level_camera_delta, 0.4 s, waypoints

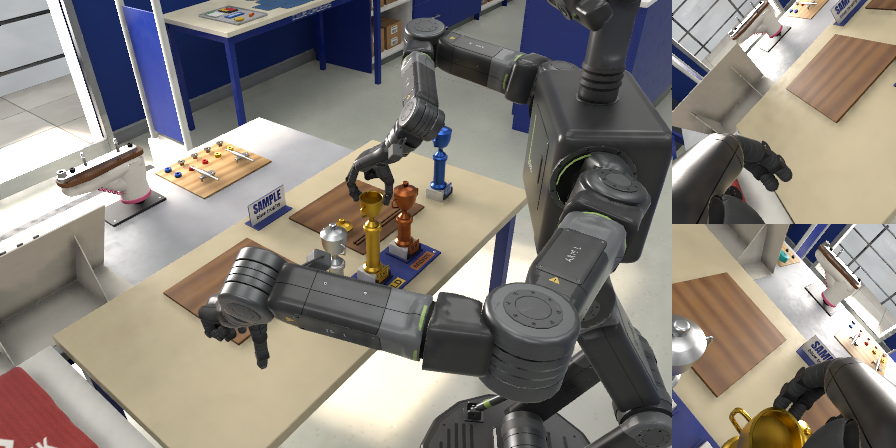R 40 682 1068, 0 100 0, -91 0 41, 52, tips 16 12 124, 24 79 125, 6 79 125, -10 42 56, -22 41 51. L -168 630 594, 0 100 -1, 58 0 -82, 65, tips 15 -7 124, 24 -87 126, 6 -87 125, -10 -40 66, -21 -39 60. Base. Camera 926, -3 58 82, 100 6 0

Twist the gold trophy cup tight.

R501487500500405499513t499494500i500507500m500507500r500499508l500499504 L501500500500500500501t500500500i500499500m500500500r500500499l501500499 B500500500
